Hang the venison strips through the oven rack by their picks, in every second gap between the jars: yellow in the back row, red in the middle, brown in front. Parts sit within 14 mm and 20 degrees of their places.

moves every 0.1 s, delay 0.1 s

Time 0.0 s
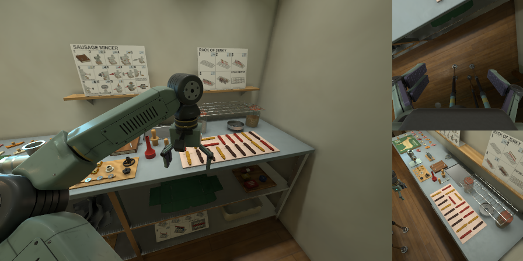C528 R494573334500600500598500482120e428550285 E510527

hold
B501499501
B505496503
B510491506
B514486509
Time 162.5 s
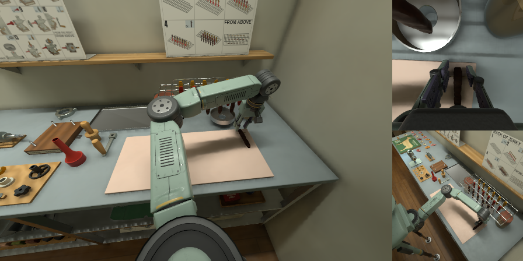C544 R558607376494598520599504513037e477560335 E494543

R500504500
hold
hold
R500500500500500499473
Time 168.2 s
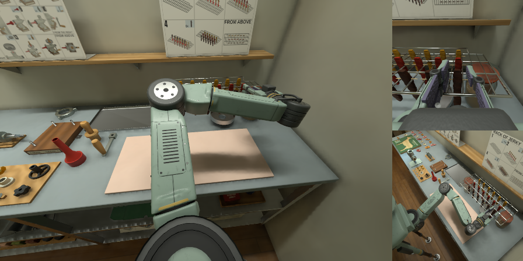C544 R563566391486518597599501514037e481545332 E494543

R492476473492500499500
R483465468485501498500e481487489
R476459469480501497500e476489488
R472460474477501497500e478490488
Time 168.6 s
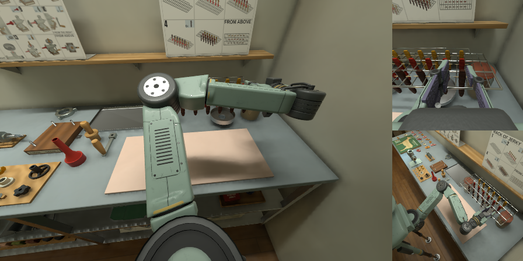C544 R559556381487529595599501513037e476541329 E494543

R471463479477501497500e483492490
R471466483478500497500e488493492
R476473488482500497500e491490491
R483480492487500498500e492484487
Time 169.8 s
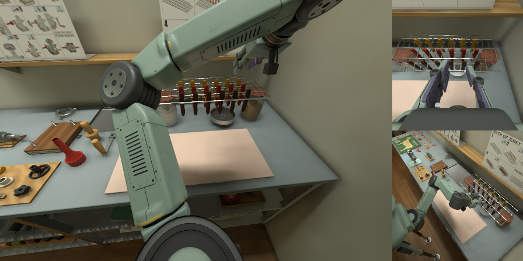C544 R541534369493569572599500510037e465532320 E494543

hold
hold
hold
hold
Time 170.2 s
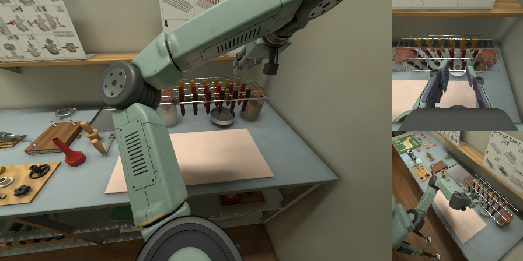C544 R541534369493569572599500510037e465532320 E494543

hold
hold
hold
hold
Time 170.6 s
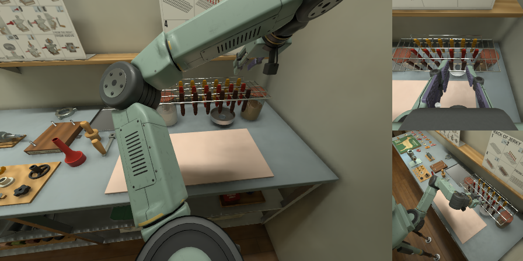C544 R541534369493569572599500510037e465532320 E494543

done
